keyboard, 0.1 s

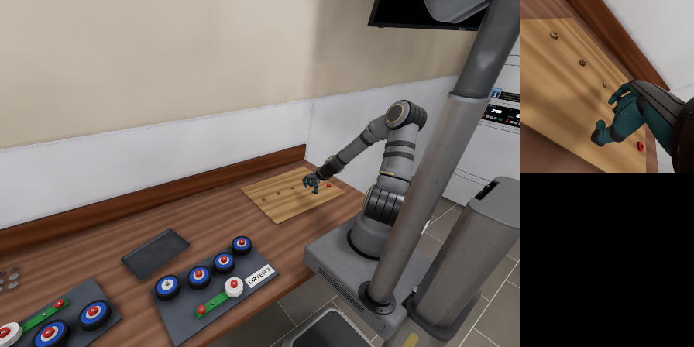R 249 654 942, 0 100 -1, -50 1 87, 23, tips 14 15 90, 13 64 91, 6 36 62. Base. Camera 1540, 1 51 86, 100 -3 0

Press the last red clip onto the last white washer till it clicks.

> d18 f1 w16 e2 x1
